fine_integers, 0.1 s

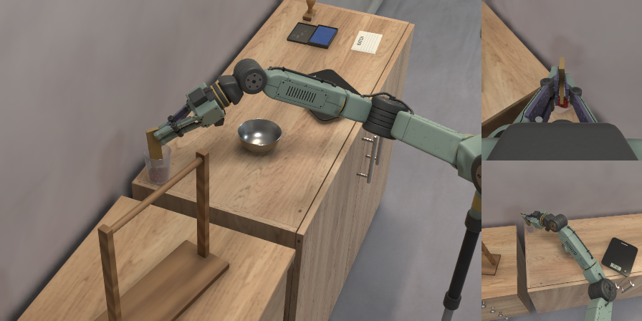R 803 -518 152, 88 -12 -46, -5 -99 16, 8. Camera 1372 896 1281, -38 -68 -62, -88 47 2
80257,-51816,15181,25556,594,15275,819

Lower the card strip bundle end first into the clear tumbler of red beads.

80138,-52006,13781,25564,604,15264,563
